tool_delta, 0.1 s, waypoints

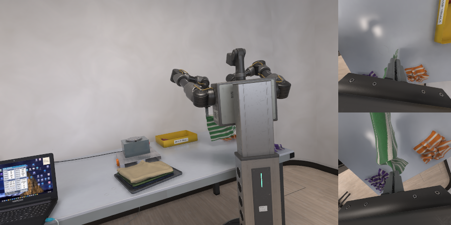R 516 257 1664, 0 100 0, 1 0 100, 2. L 300 255 1667, 0 100 -1, 1 1 100, 3. Base. Camera 545, -1 12 99, 99 11 0

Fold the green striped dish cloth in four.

R512481506500500501498 L518482506500500500503 B500500500
